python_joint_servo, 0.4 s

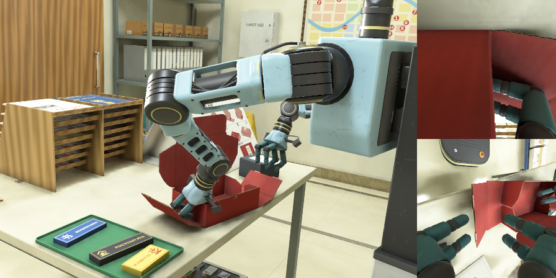R joints 40 60 -58 96 94 -65 -66, 458 -219 95, 2 50 -86, 3 86 50, 51, tips 19 -34 117, 19 34 117, -19 33 117, -19 -34 117. L joints 78 32 -125 101 32 -52 10, 481 129 10, 48 -2 -88, 5 100 0, 0, tips 18 5 107, 19 -7 107, -19 -6 106, -19 6 106. Torso joints 772. Base. Camera -336 911 516, 67 -70 -23, -72 -70 5
right.servo_j([0.705, 1.042, -1.006, 1.668, 1.632, -1.138, -1.146])
right.gripper.move(0.051)
right.move_thumb(0.019, -0.034, 0.117)
right.move_index(0.019, 0.034, 0.117)
right.move_middle(-0.019, 0.033, 0.117)
right.move_ring(-0.019, -0.034, 0.117)
left.servo_j([1.370, 0.558, -2.185, 1.767, 0.553, -0.906, 0.177])
left.gripper.move(0.000)
left.move_thumb(0.018, 0.005, 0.107)
left.move_index(0.019, -0.007, 0.107)
left.move_middle(-0.019, -0.006, 0.106)
left.move_ring(-0.019, 0.006, 0.106)
torso.move(0.772)
base.move(0.000, 0.000, 0.000)

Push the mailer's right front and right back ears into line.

right.servo_j([0.693, 0.942, -1.005, 1.685, 1.623, -1.085, -1.082])
right.gripper.move(0.057)
right.move_thumb(0.019, -0.037, 0.119)
right.move_index(0.019, 0.036, 0.119)
right.move_middle(-0.019, 0.037, 0.119)
right.move_ring(-0.019, -0.036, 0.119)
left.servo_j([1.355, 0.552, -2.188, 1.751, 0.533, -0.902, 0.187])
left.move_thumb(0.019, -0.004, 0.099)
left.move_index(0.019, 0.009, 0.093)
left.move_middle(-0.019, 0.009, 0.093)
left.move_ring(-0.019, -0.009, 0.093)
